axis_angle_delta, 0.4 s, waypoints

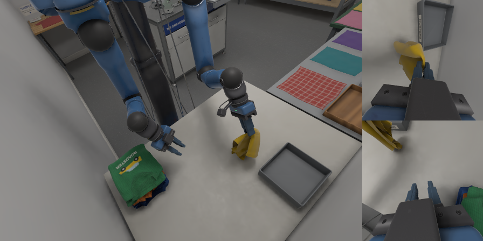R 405 -192 139, 43 37 -82, 41 -89 -19, 28. L 564 45 195, 56 -8 -83, 81 -19 56, 8. Base. Camera 760 -329 796, -56 28 -78, 61 77 -16

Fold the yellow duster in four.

right position: 3.2 1.6 0.4; rotation: 0.34 -0.39 0.86 13.8; gripper: 2.5
left gripper: 0.5
base: 0.0 0.0 0.0
